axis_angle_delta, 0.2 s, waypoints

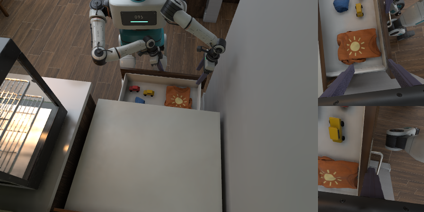R 260 139 684, 11 33 -94, -99 14 -6, 0. L 394 353 802, -3 -24 -97, -99 15 0, 99. Base. Camera 1189 69 1829, -49 3 -87, 3 100 1

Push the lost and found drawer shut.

right position: 3.2 -0.5 0.1; rotation: -0.14 -0.95 -0.29 5.1
left position: 0.1 0.0 0.0
base: 0.0 0.0 0.0
